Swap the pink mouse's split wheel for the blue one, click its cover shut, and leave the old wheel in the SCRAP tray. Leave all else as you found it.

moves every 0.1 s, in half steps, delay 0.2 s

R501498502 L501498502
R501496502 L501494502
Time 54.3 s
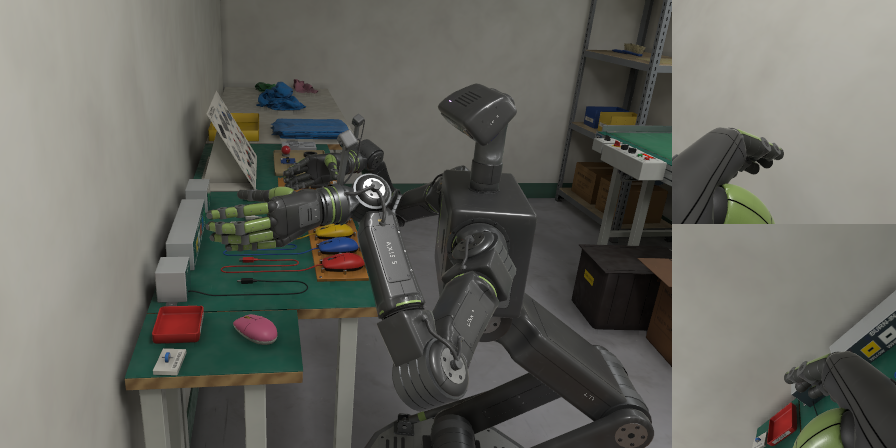C521 R487605587481509402402508520096t515488623i521606624m504606625r487607622l472604602e547656673 L461578464402507521521501598096t515512623i521394624m504394625r487393622l472396602e539630433

R501486502e500488500 L501486502e500488500
R501474502e502474499 L501474502e502474499
R500460500e502462499 L501460502e502460499
R500452500e498454501 L501450502e498454501
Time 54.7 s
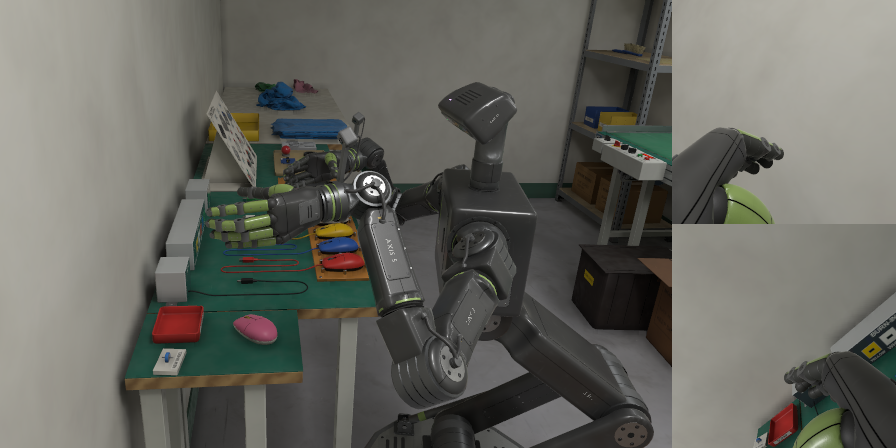C521 R487602587481509402402508520096t515488623i521606624m504606625r487607622l472604602e546653673 L461575464402507521521501598096t515512623i521394624m504394625r487393622l472396602e539627433

R501444502e493448500 L501442502e491452504
R501446502e493450500 L501446502e491454504
R501452502e497456499 L501452502e497458502
R501458502e503458501 L500456500e502458499
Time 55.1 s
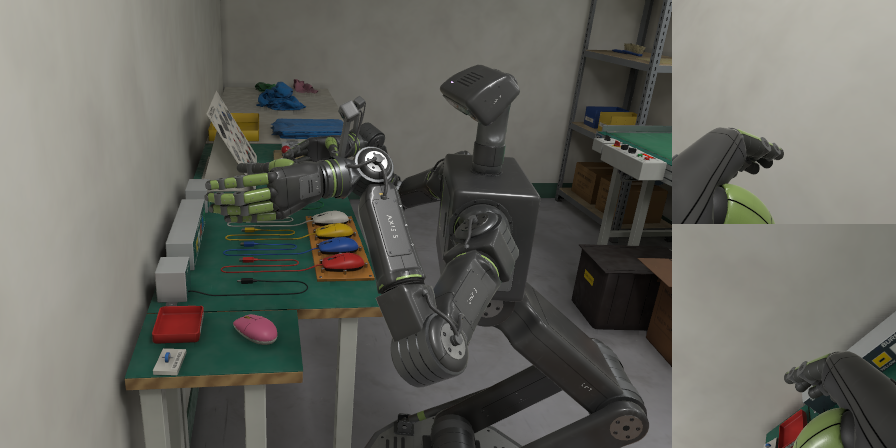C521 R487591587481509402402508520096t515488623i521606624m504606625r487607622l472604602e545643673 L461564464402507521521501598096t515512623i521394624m504394625r487393622l472396602e537617434

R501458502e503458501 L501456502e503456498
R501456502e500458500 L503456501e502456499
R501456502e500460500 L503456501e500458500
R503458501e502460499 L501458502e502460499
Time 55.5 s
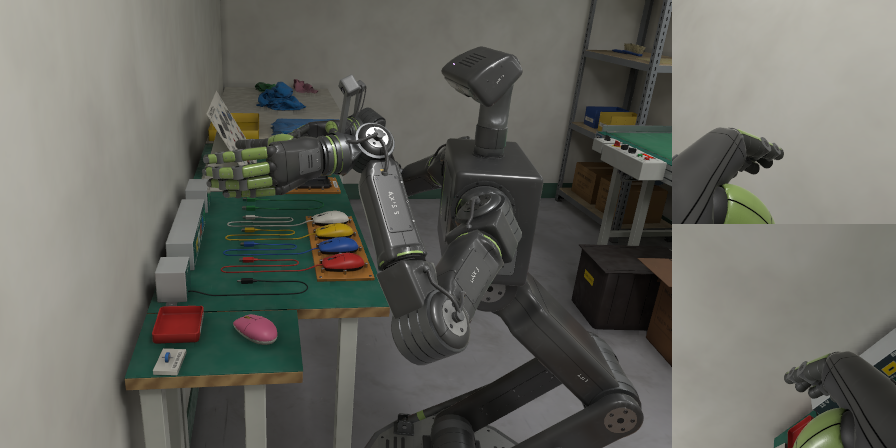C521 R487582587481509402402508520096t515488623i521606624m504606625r487607622l472604602e545633673 L461555464402507521521501598096t515512623i521394624m504394625r487393622l472396602e537608434

R503458501e503458501 L501456502e502458499
R501454502e500456500 L501454502e500456500
R501454502e500456500 L503454501e500456500
R501456502e500458500 L503456501e502456499
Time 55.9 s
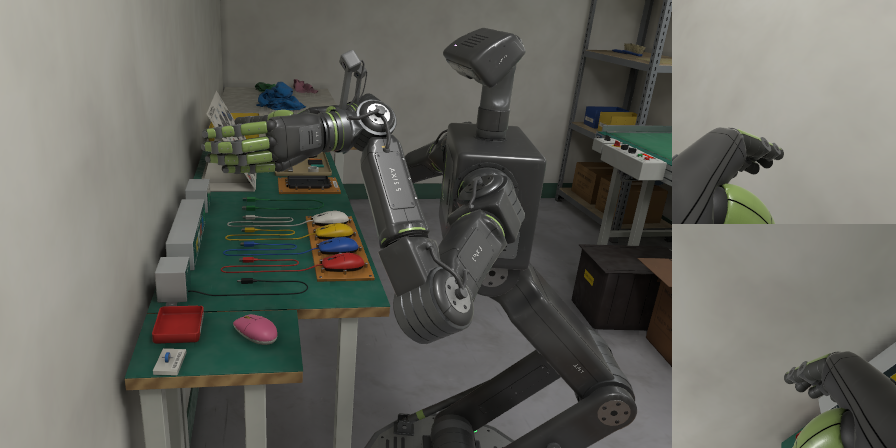C521 R487572587481509402402508520096t515488623i521606624m504606625r487607622l472604602e545624673 L461546464402507521521501598096t515512623i521394624m504394625r487393622l472396602e537599434

R503462501e506462501 L504460502e505460497
R503472501e510470500 L502470503e509464496
Re508484502 L501484502
hold
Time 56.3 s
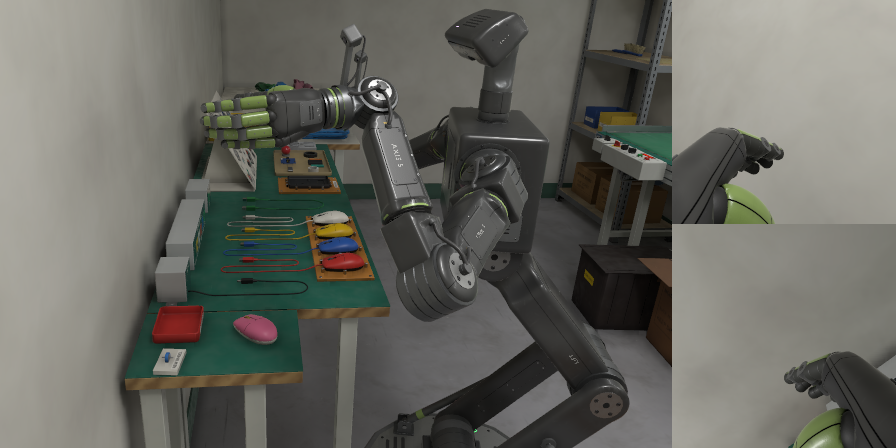C521 R487565587481509402402508520096t515488623i521606624m504606625r487607622l472604602e546616673 L461538464402507521521501598096t515512623i521394624m504394625r487393622l472396602e538590433

hold
hold
L504496502
hold
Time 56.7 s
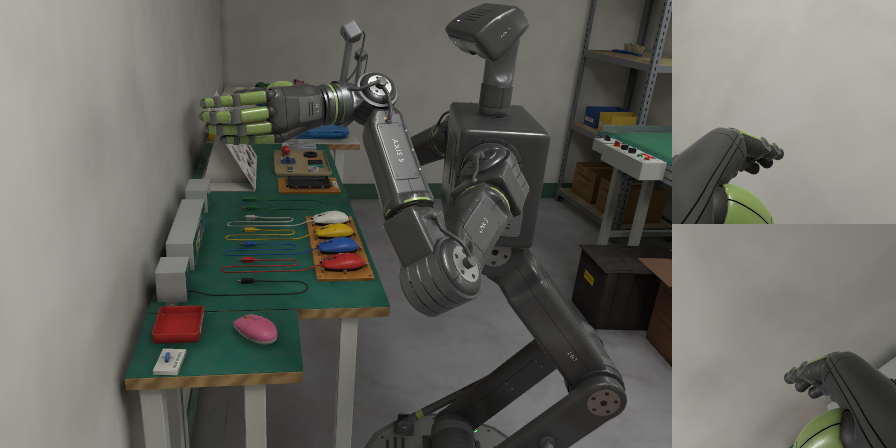C521 R487565587481509402402508520096t515488623i521606624m504606625r487607622l472604602e547616673 L461538464402508521521501598096t515512623i521394624m504394625r487393622l472396602e539589433

B500500504
B500501515
R503496501 B500502529
B499503542
B499503552
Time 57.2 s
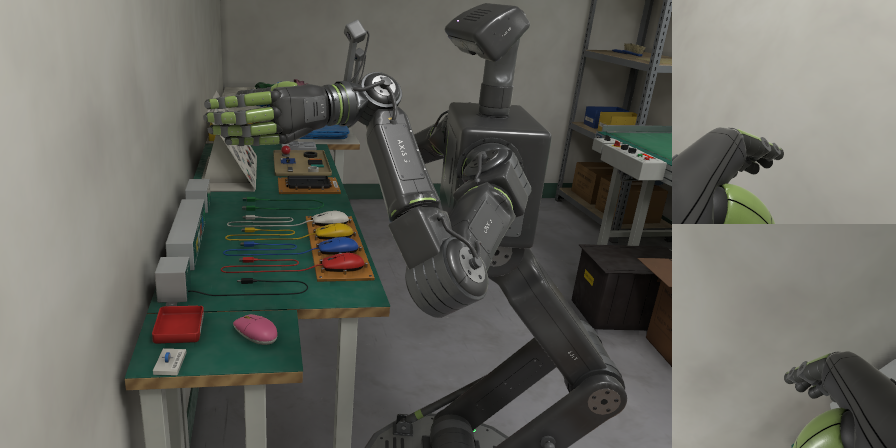C521 R486564583485509402402508516096t515488623i521606624m504606625r487607622l472604602e542616671 L465538458402508517517501599096t515512623i521394624m504394625r487393622l472396602e544589431

B499504562
B499504569
B499505574
B499505576
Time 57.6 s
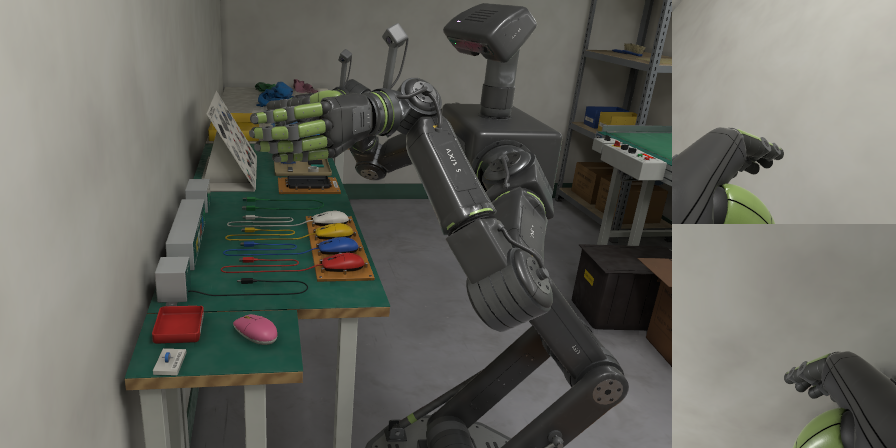C521 R483564562503509400400508498096t515488623i521606624m504606625r487607622l472604602e523616659 L485538436400507499499501600096t515512623i521394624m504394625r487393622l472396602e568589423

B499505576
B499504573
B499504568
B500504560
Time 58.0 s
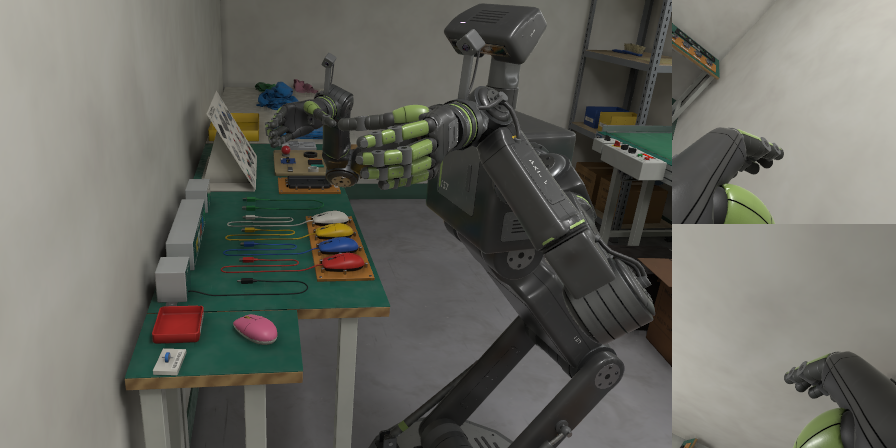C521 R485564537525509404403508476096t515488623i521606624m504606625r487607622l472604602e502616640 L515538414403507477477501597096t515512623i521394624m504394625r487393622l472396602e598589420

R501498504 B500503549
B500502538
B499502525
B500501512
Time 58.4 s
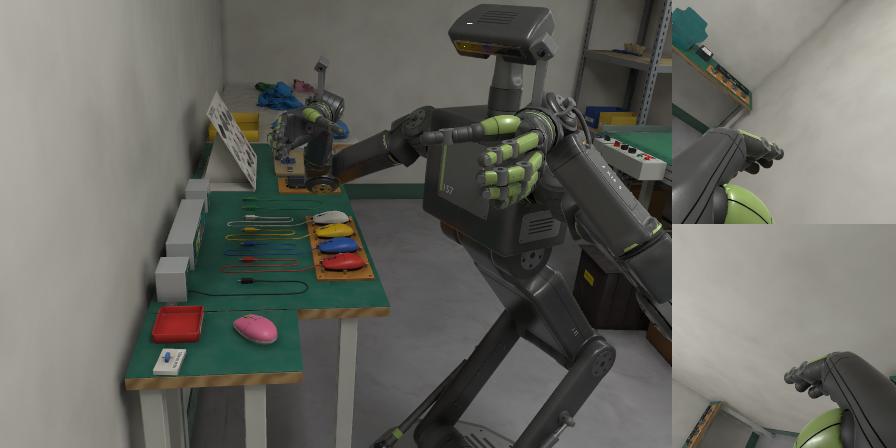C521 R490564520539509408408508461096t515488623i521606624m504606625r487607622l472604602e490616625 L538538403408507462462501593096t515512623i521394624m504394625r487393622l472396602e619589422

hold
hold
hold
hold
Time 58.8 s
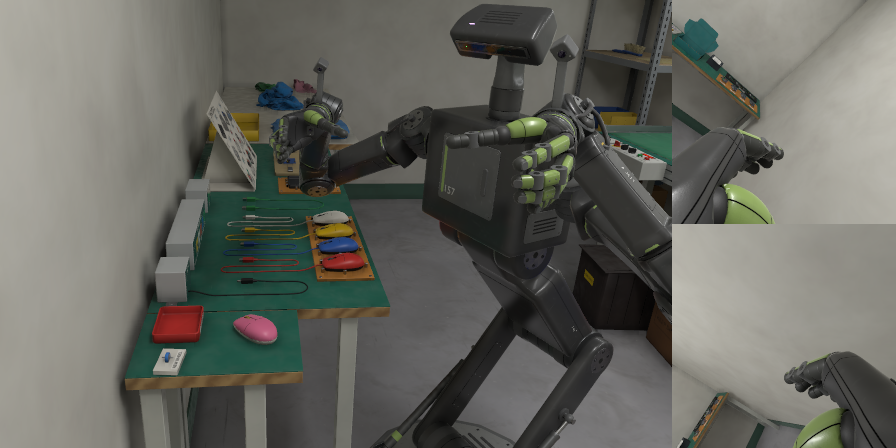C521 R491564518541509409409508459096t515488623i521606624m504606625r487607622l472604602e489616623 L541538402409507460460501592096t515512623i521394624m504394625r487393622l472396602e622589423

hold
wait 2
Li501500500m501500500r500516501l500505502
Li502500500r500543492l502529507
Li502500500m502500500r502562465l506558491
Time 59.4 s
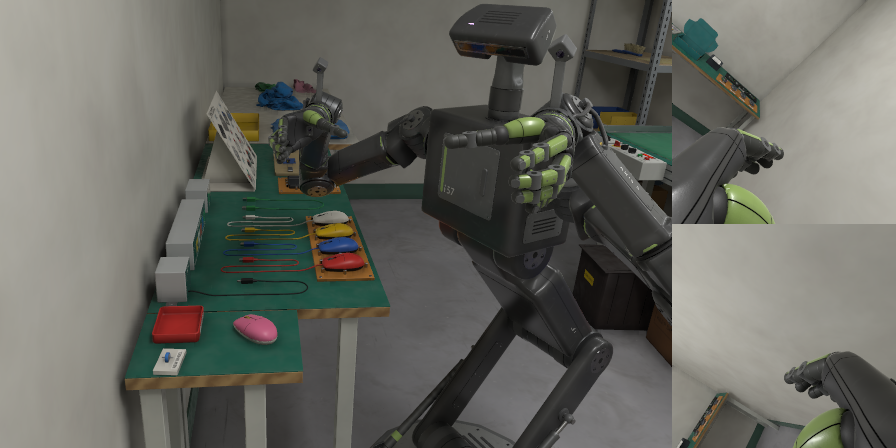C521 R490564518541509409409508460096t515488623i521606624m504606625r487607622l472604602e489616623 L541538402409507460460501592096t515512623i521394624m504394625r487397622l472397603e622589423

Lr503548448l507558463
Ll505533455
Ll501507467
Lr500500495l500500489
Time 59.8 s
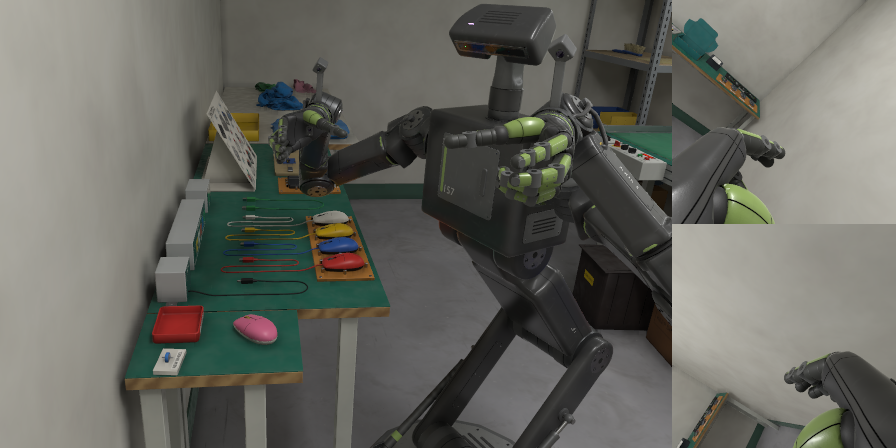C521 R490564518541509409409508460096t515488623i521606624m504606625r487607622l472604602e489616623 L541538402409507460460501592096t515512623i523394624m506394625r490460574l479462573e622589423

Lr500499495l500500495
Ri499500500m500496500
Ri497500500m500476497r500484501l500495502 Lr500500498
Ri496500500m501449480r500456492l502471507
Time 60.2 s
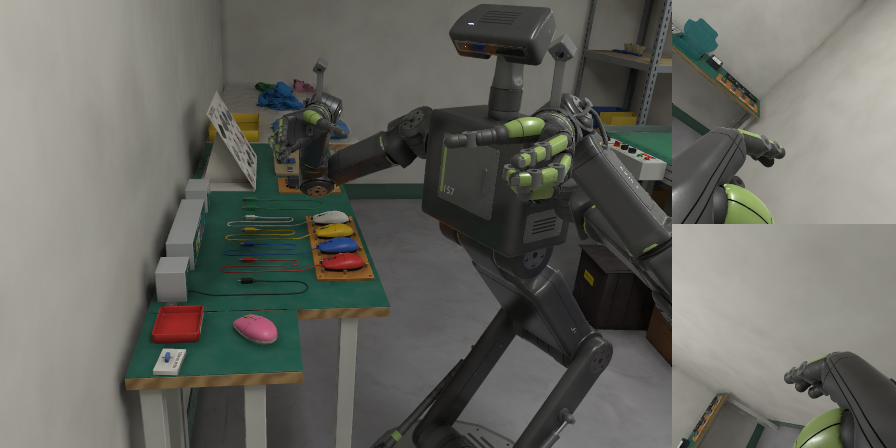C521 R490564518541509409409508460096t515488623i521606624m504606625r487607622l472604602e489616623 L541538402409507460460501592096t515512623i523394624m506394625r490460567l478461560e622589423

Ri495500500m502445456r502438465l506442491
Rm502466457r503452448l507442463
Rm501488473r502479458l505467455
Rl501493467
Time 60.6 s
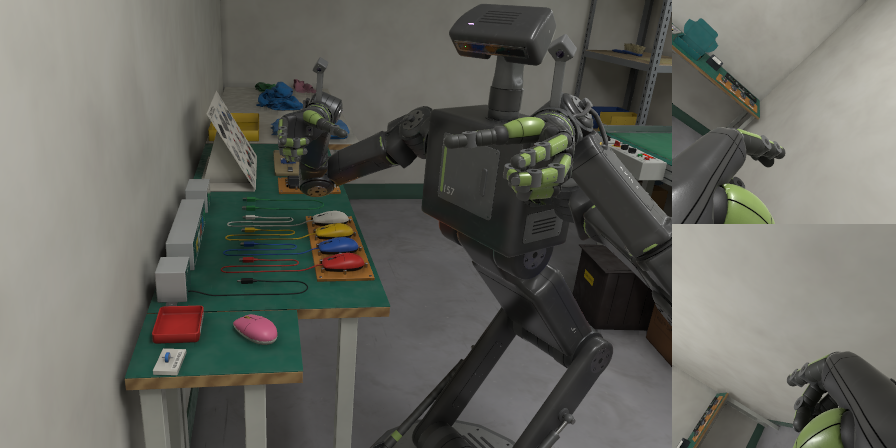C521 R490564518541509409409508460073t515488623i516605624m506546586r489543590l478546594e489616623 L541538402409507460460501592096t515512623i523394624m506394625r490460567l478461560e622589423

Rm500499495r500500495l500500489 Lr500500499
Rr500500498l501500498
Rr500500498l501500498
Rr500500498l500501497
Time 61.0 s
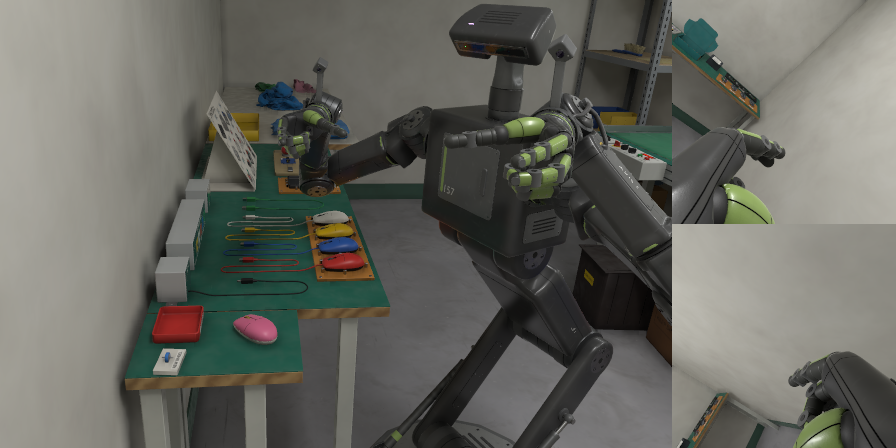C521 R490564518541509409409508460072t515488623i515605624m506544575r490540569l479538562e489616623 L541538402409507460460501592096t515512623i523394624m506394625r490460566l478461560e622589423

Rr500500498l500500498
Rr500500498l500500499
hold
R499498503t500509502i500485502 L499498506t500491501i501512501m500509500
R498498504501498504500t500512502i500483502 L494498512499504498500t500488501i501514501m500512500
R492500506502494510500t500512501i500485501 L487500524498508494500t500492501i500506500m500512500
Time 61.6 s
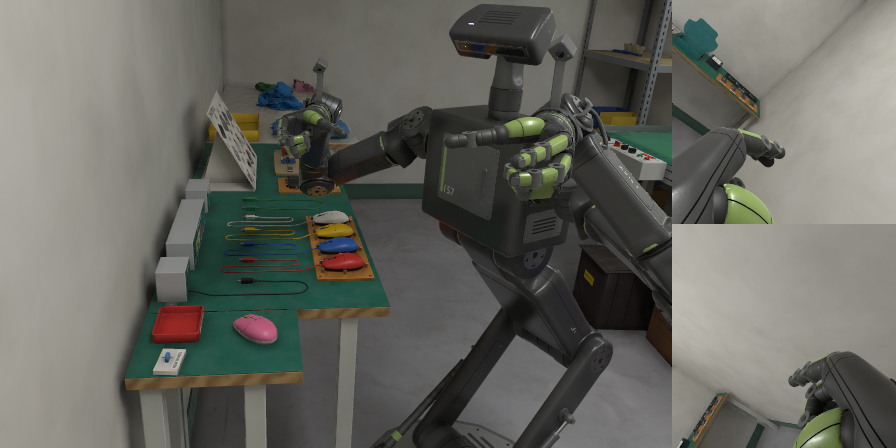C521 R490564518541509409409508460071t515488623i515605624m506544575r490540566l479539560e489616623 L541538402409507460460501592096t515512623i523395624m506394625r490460566l478461560e622589423

R485502506506490515500t500510500i500489500 L476502539498512490500t500495500i500503500m500505500
R478504508509486523500t500509500i500491500 L464506554497514485500t500496500i500502500m500501500
R471504510512482531500t500510500i500496500 L452508567496520481500t500485501i500509501m500505500r500499498l501499498
R466504511512478535500t500501500i500498500 L444508578496524476500t500495500i500502500m500503500r500499500l501500500e437488493
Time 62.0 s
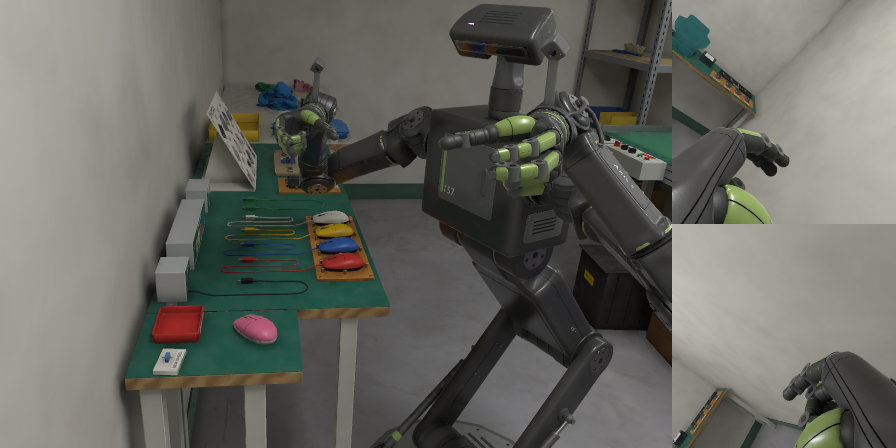C521 R488565519545515412411502455046t515503625i515585626m506544575r490540566l479539560e489613626 L537539408407512466466504594079t515501624i524406625m506407625r490460566l478461560e616589422

R465504512513476540500t501517498i502481497m500500498r500501498l500500499 L442508581496526476500t500502500i500499500m500501500r500500501e430480497
R464508511515474543500t500502500i500499500m500500499r500501500l501500500 L442508584496526476500l500500501
R464514511515474543500t499503500l500500501 L442510584496528476500i500498500
R464522511515474543500m500500501r500500501l500500501 L442514581496528476500
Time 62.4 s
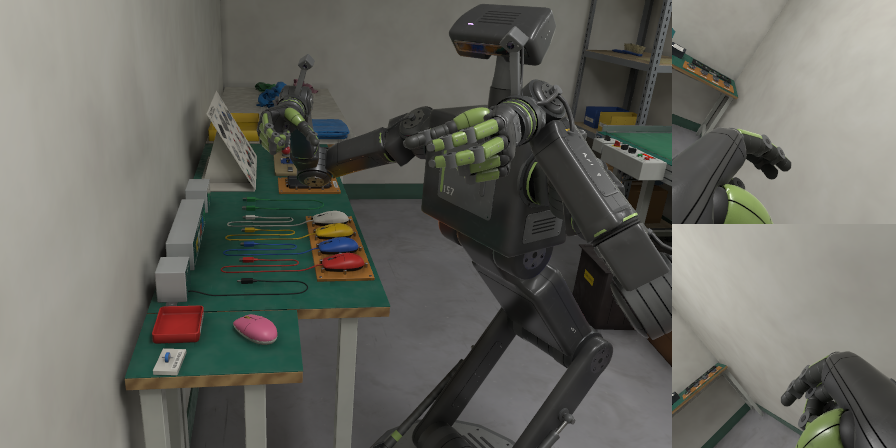C521 R482567521551533421420486442035t516510625i516577625m506544574r490540566l479539559e487609626 L526542423405525480482510598069t515494625i524410626m506410625r490460566l479461559e605587421

R466530511515474543500t500499500 L443520579494526477500e448468509
R466538511515474543500 L444528578494524477500e463464506
R468544510514474544500 L447536575495524479500e469468507
R467550508515474543500 L448546572497524478500e459486511
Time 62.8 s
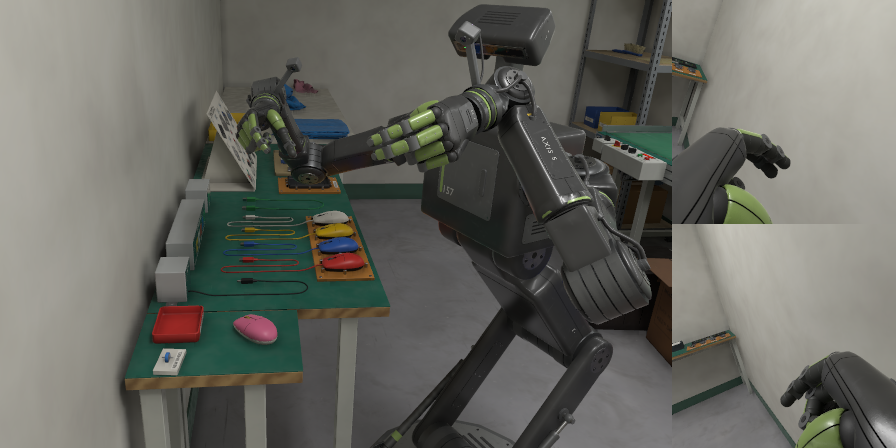C521 R473573523552557436440472425033t515514625i515580626m506544574r490540566l479539560e484607622 L513546441409541497504515599075t515498625i524408626m506408625r490460566l479461560e589582423

R469558507514476541500 L449550570497524478500e449500518
R473564507513478537500 L447554571496524481500e446512520
R477570509511482534500 L448554572496522481500e445508523
R480578506510484529500 L450556571498522480500
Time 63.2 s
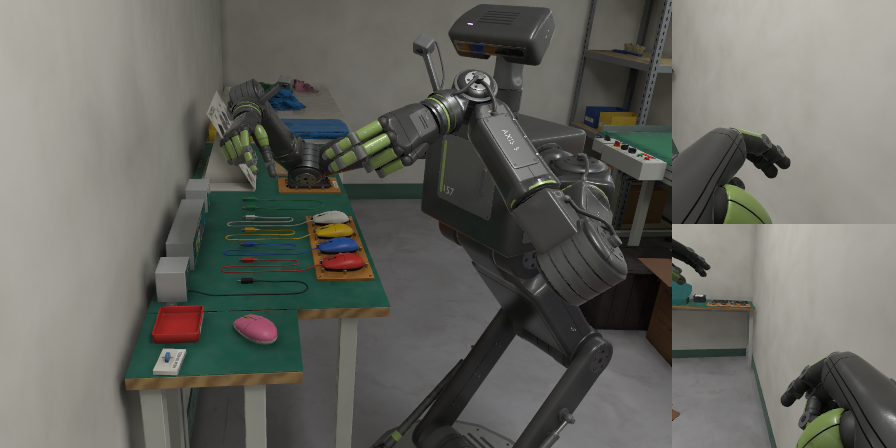C521 R465586526540580454468465412034t515513625i515580626m506544574r490540566l479539560e483606618 L500557460419557512526516595075t515498625i524408626m506408625r490460566l479461560e577579427

R483582507508484526500 L452556567496522481500
R485586506509486523500 L454564563496520481500
R485588503508488522500 L457570557496518483500
R485586503508488522500 L462576551498516487500
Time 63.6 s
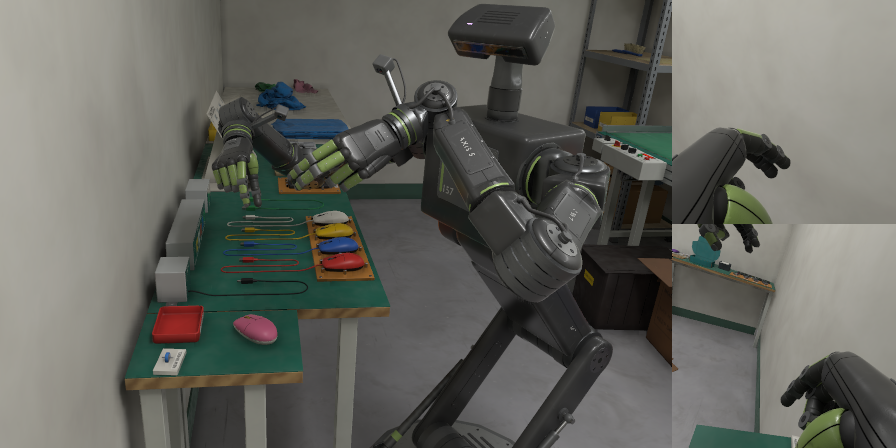C521 R460604528528589464487467407034t515513625i515580626m506544574r490540566l479539560e485611619 L489571475431569523543513589075t515498625i524408626m506408625r490460566l479461560e566582433

R488584504508488522500 L469586543499514488500
R490574502508488519500 L473590538498514490500e489540515
R492560503506492515500 L475592537498512490500e490538514
R494544502504494512500 L476592536498512490500e490540517
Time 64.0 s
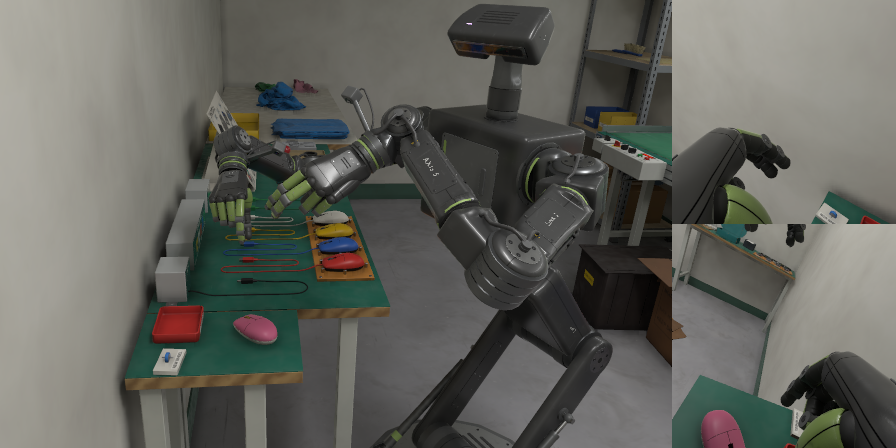C521 R456623529517594472500471404034t515513625i515580626m506544574r490540566l479539560e488616619 L481589486442576529554510584075t515498625i524408626m506408625r490460566l479461560e561590437

R497530502503496508500 L473594535499512491500e490552524
R498516501 L473594535499512491500e491556528
L473596535499512488500e489550530
L475594534498510490500e488540528
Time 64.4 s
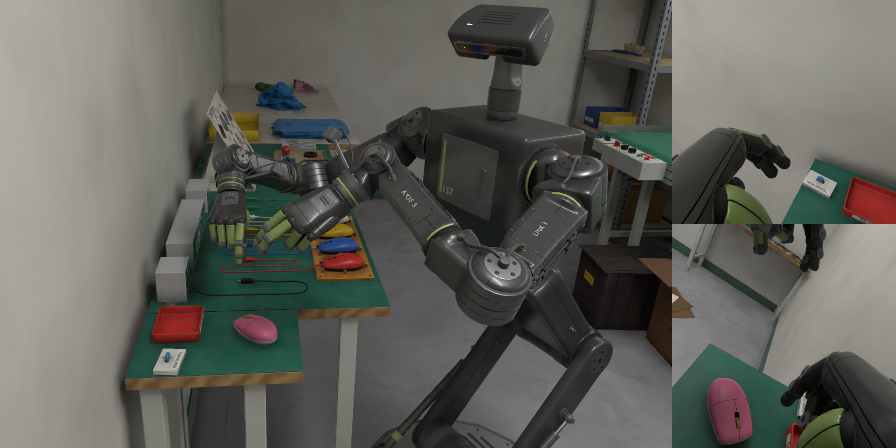C521 R454632530511596475506474404034t515513625i515580626m506544574r490540566l479539560e489618619 L475610494451581532562507578075t515498625i524408626m506408625r490460566l479461560e559601442

L475590534499510491500e488534528
L477584533499510491500
L481572528500508493500
L486554519499506496500
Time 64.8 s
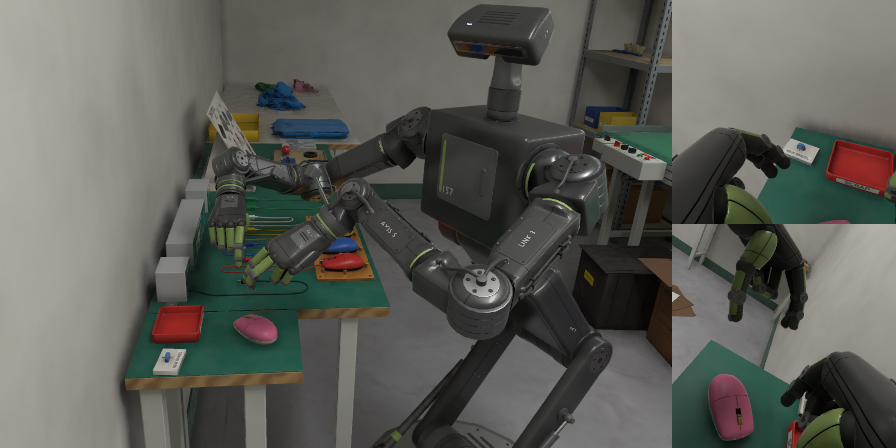C521 R454633530511596475506474404034t515513625i515580626m506544574r490540566l479539560e489618619 L470631502460585535569502573075t515498625i524408626m506408625r490460566l479461560e556608449

L492534513498504497500
L496520508499504498500
hold
hold
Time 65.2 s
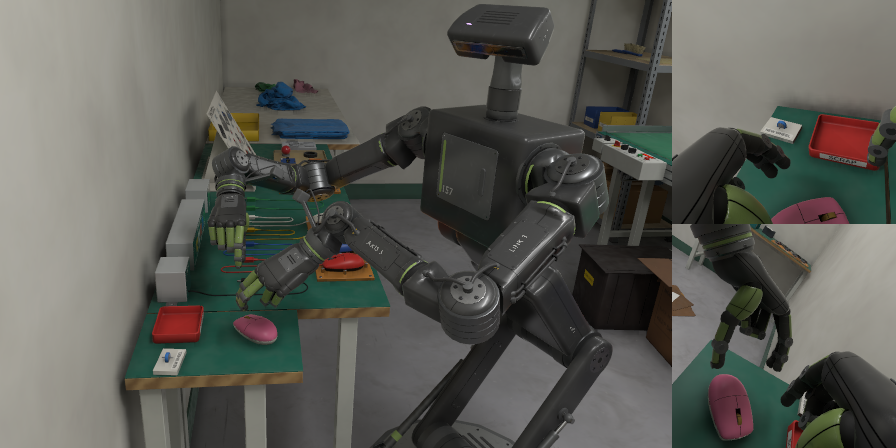C521 R454633530511596475506474404034t515513625i515580626m506544574r490540566l479539560e489618619 L467642506465587535572501570075t515498625i524408626m506408625r490460566l479461560e555612452

hold
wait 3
R504496499 L504496499
R506496498 L504494499
hold
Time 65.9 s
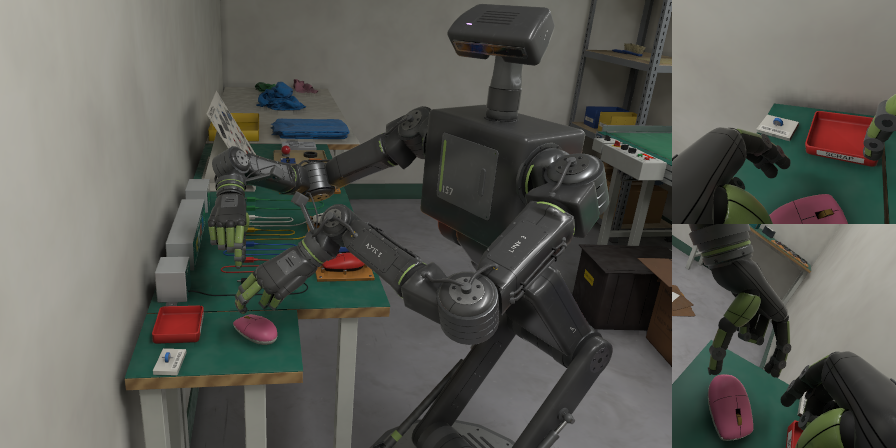C521 R454633530511596475506474404034t515513625i515580626m506544574r490540566l479539560e489618619 L466642507465587536572500569075t515498625i524408626m506408625r490460566l479461560e555612452

hold
hold
R505512494498500497500t500510500i500491500 L498506504493498493500t500502500i500498500m500498500
R507530485495500493500t500507499i500494499r500500499l500500499 L491518508484498484500
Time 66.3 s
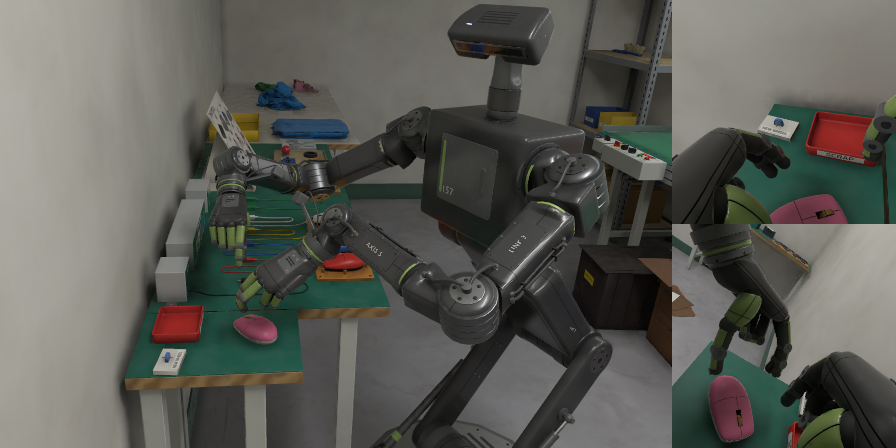C521 R454633530511596475506474404034t515513625i515580626m506544574r490540566l479539560e489618619 L467642506465587536572500569075t515498625i524408626m506408625r490460566l479461560e555612452

R510556476491502487500t501525495i502476495m500500498r500500497l500500498 L481532515473498475500t500501500e444474553
R513572469487504482500t500504500i500495500m500499500r500500499l501500500 L476542519463498467500i500499500m500501500e432466574
R516574470490504485500i500500501m500500501r500500501 L476544519464498469500t500491501i500504500m500505500r500500499l500500499
R516562474493504490500t501513496i502487496m500500499r500500499l500500499 L483540514473498475500t500498500i500502500m500501500r499500500l501500500
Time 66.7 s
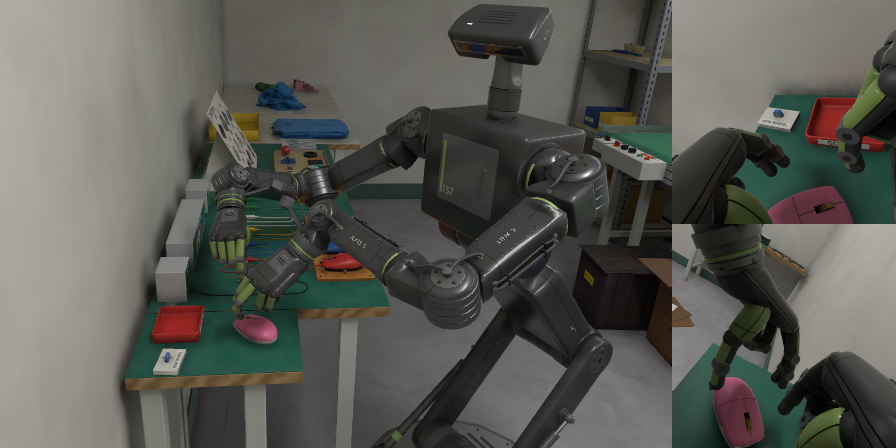C521 R456644525519593469502468405007t516531622i516563623m506543573r490540565l478539559e492624616 L463649509481596518571501570078t515500625i524406626m506407625r490460566l479461560e545607463

R515540483t499498500i499502500m500501500r500500501l500500501 L493528507484498487500t500488500i499505500m500506499r500500499l500500499
R510522490 L501516502t500503499i500499500m500498500r500500501l500500501
R507508495t499490503m500500501l500500501
Rt500495501 L502500499500500500500
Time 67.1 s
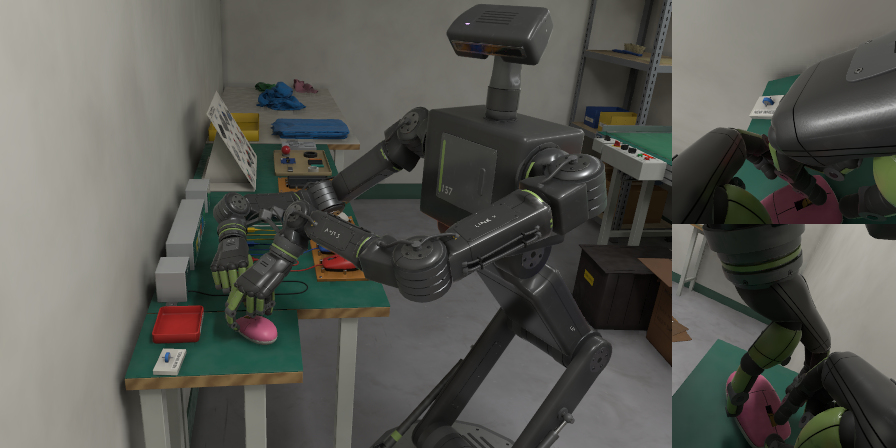C521 R458654521523591465499465406011t515529623i516565624m506544574r490540566l479539560e496629614 L461656511493600505571502570066t515492625i523410626m506412625r490460566l479461559e539606473

hold
Lr500500499
L502498499t500498500i500502500m500502500
R500502500498500501500 L503504501t500491501m500504500l500500499
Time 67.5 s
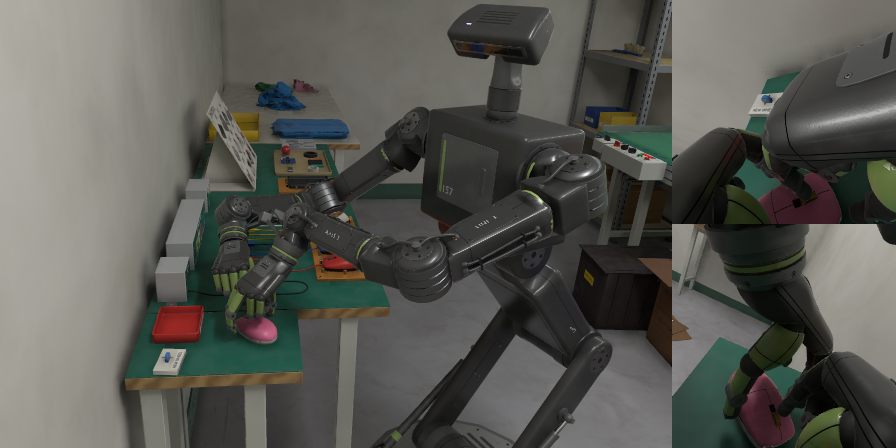C521 R459654521523591465499465406017t515524624i515569625m506544574r490540566l478539560e496629614 L461657511493600505571502571074t515498624i524408626m506408625r490460567l479461560e539606473

R500506500497500499500 L503512501t500496500i500503500m500505500
R502506499 L503514501500502500500t500498500i500504500
R502502499 L503510501t501490499i500505500m500506499r500500499
R503502498 Lt500497500i500503500m500505500r500500501
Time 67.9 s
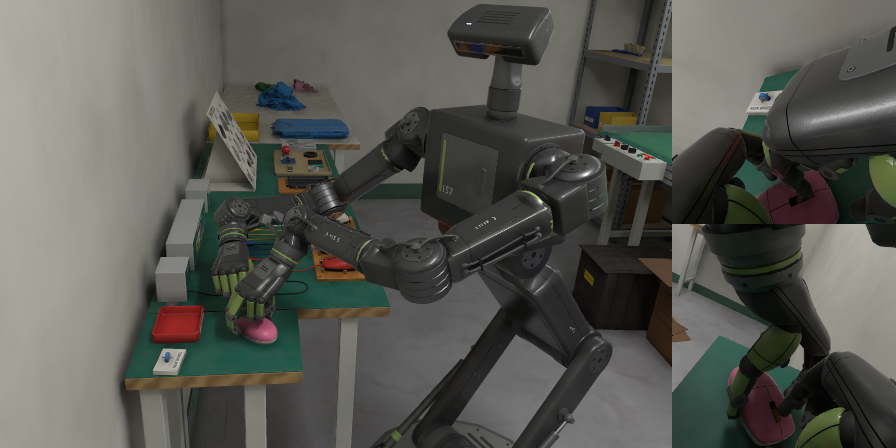C521 R458655521523590464498464407017t515524624i515569625m506544574r490540566l478539560e496630614 L461659511493600505571502570065t515493625i524411626m506413625r490460566l478461559e540607473

R504502499 L503500501t500496500i500504500m500505500r500500501
R503502501 Lt500502500i500504499m500500501
R503502501 Li500504500m500499500
R503506501 Li500501500
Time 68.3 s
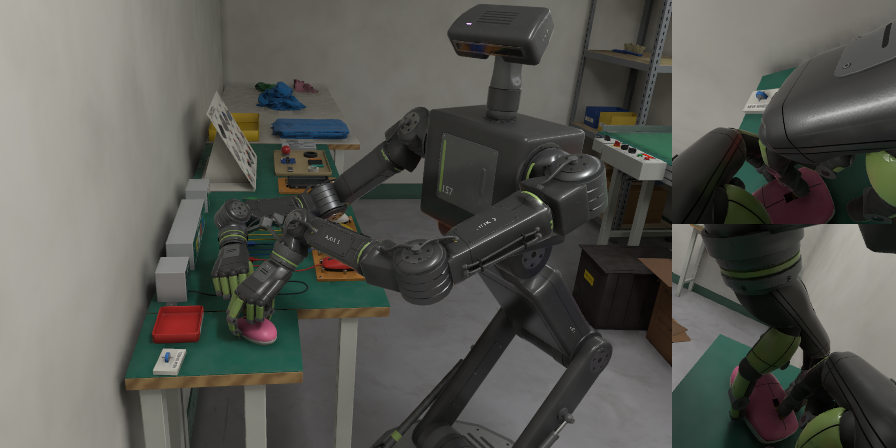C521 R459656521523590464499464407017t515524624i515569625m506544574r490540566l478539560e497630613 L461660511493600505571502570058t515489624i524416626m506416625r490460566l478461559e540608474

R504510499 Lt501477497i499510499m500511498r500499498l501500499
R506516501 Lt503456488i498521496m500522494r500500497l501500497
R507522503i500500501 Lt505445478i498529493m499529491r500500497
R507528503 L502494499499500503500t505447478r500500497l501500497
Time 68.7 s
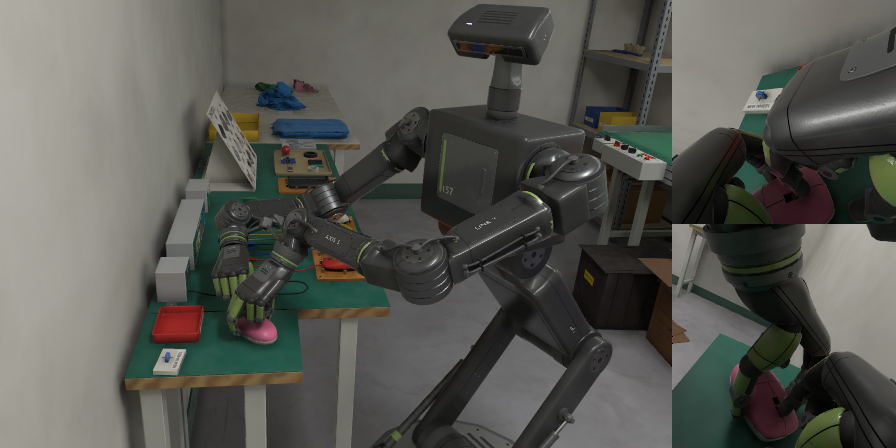C521 R458657521523590463498462407017t515524624i515570625m506544574r490540566l478539560e497631614 L461660511493600505572502570053t515486624i524418625m506417625r490460565l479461558e540608474

R507532500 L502490499t506446476i497532492m499531490r500500497l501500498
R507532500 L502488499r500500497l500500498
Ri499497500 L503484501498500501500r500500497l500500498
Ri499496500 L501480502498500504500
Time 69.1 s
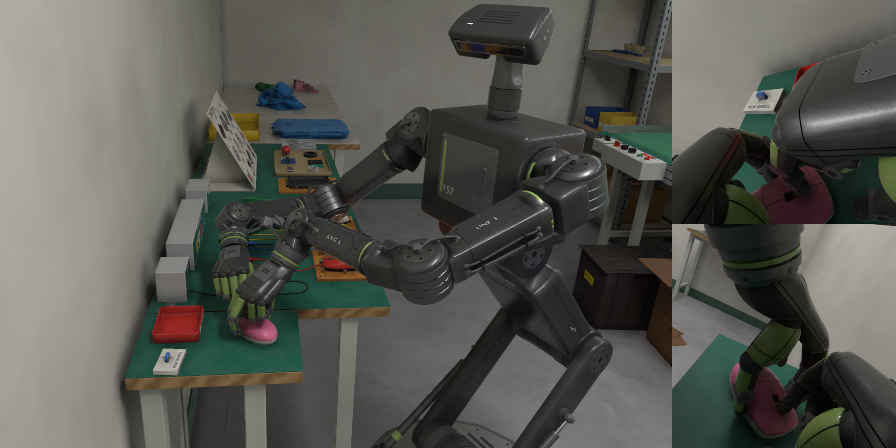C521 R458657521522589461498460408018t515524624i516572626m506544574r490540566l478539560e498631614 L462660511492600505572502570052t516484624i523418625m505417625r490460562l479461555e540608473

L503486501t505446476r500499497l500499498
Ri499495500 L500490500
Ri499495500
Ri499495500 Lr499499498l500499499
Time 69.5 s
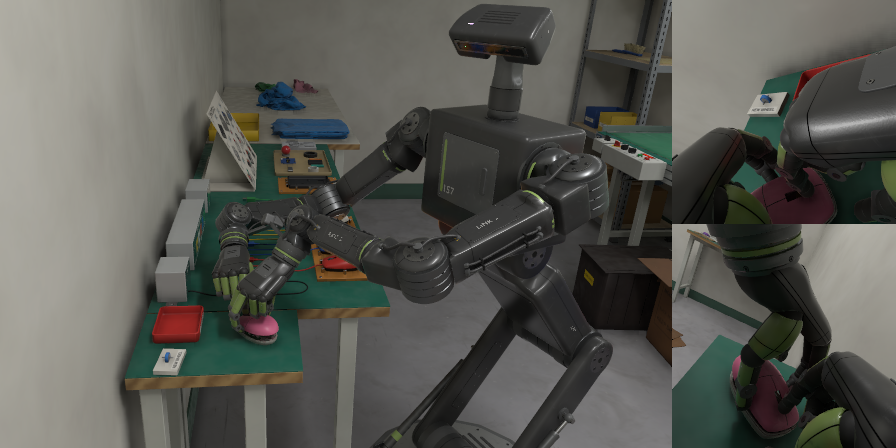C521 R458657521523589460498460409018t515524624i515571626m506544574r490540566l478539560e498632614 L462658511491600503571504570052t516485625i523419625m505418625r490459558l479460552e540607473

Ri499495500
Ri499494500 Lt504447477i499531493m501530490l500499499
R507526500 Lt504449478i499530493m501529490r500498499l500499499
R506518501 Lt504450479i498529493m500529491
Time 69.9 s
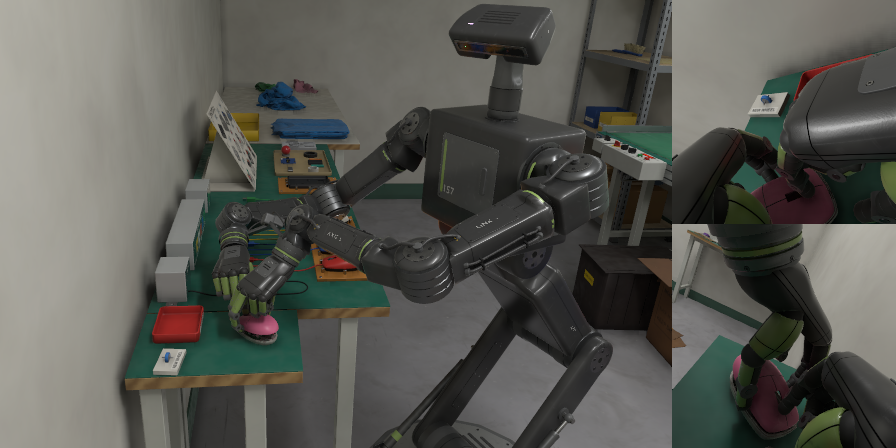C521 R458657521523589460498460409018t515524624i515571626m506544574r490540566l478539560e498632614 L462658511491600503571504570052t515485624i523419625m505418625r490459556l478459551e540607473

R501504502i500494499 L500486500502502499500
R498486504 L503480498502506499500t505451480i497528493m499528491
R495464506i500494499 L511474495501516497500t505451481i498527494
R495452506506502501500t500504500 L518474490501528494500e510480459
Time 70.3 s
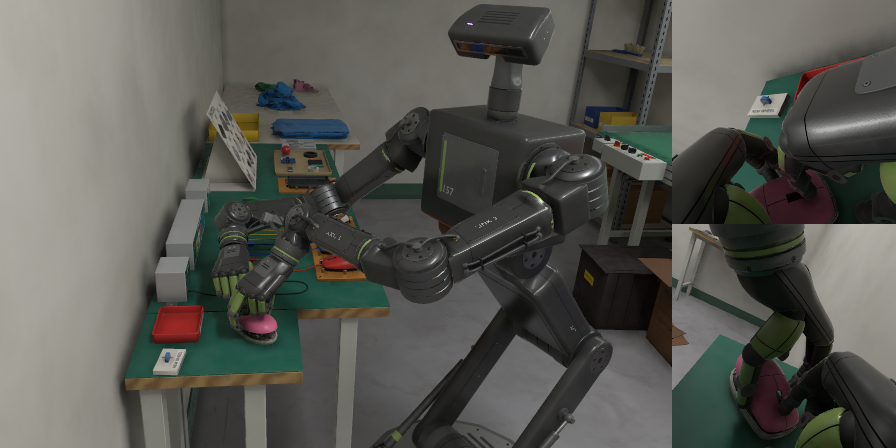C521 R458656521523590463498462408017t515524624i515569626m506543574r490540566l478539560e497631614 L461656511492600504573503569052t515485624i524419625m506418625r490457556l478458551e540607473

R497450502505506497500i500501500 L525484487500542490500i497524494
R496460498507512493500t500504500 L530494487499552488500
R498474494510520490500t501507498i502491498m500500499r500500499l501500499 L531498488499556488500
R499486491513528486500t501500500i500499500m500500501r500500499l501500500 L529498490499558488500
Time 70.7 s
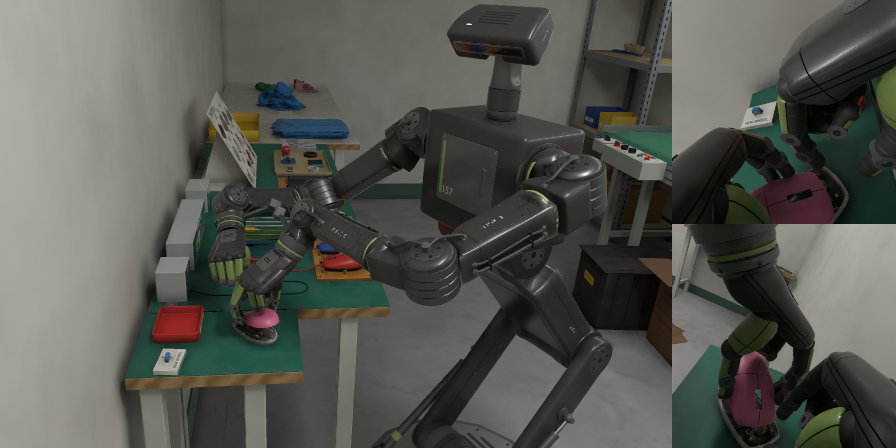C521 R456647522524591465493466406012t515528624i515566625m506544574r490540566l478539560e494627615 L466653509499600505589499545050t515485624i524421625m506418625r490457556l478458551e543603463

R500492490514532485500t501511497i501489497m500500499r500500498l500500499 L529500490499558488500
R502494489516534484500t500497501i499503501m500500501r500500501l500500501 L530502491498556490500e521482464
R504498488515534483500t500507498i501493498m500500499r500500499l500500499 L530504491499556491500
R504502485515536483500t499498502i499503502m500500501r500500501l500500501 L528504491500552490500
